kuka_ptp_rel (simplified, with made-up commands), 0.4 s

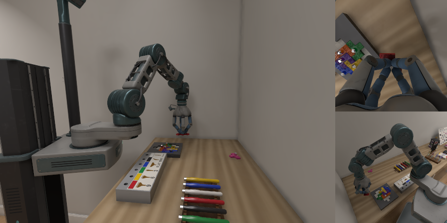R joints 13 -58 31 98 0 51 52, 516 251 85, 1 0 -100, 99 -12 1, 9, tips 0 -12 157, 13 0 157, 0 15 157, -14 0 157. Torso joints 579. Base. Camera 291 -711 340, 14 98 -13, 99 -14 -3

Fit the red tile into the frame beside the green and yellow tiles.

PTP_REL {A1 2.34, A2 -2.98, A3 -8.02, A4 12.92, A5 0.00, A6 -4.81, A7 29.65}
GRIP(0.0)
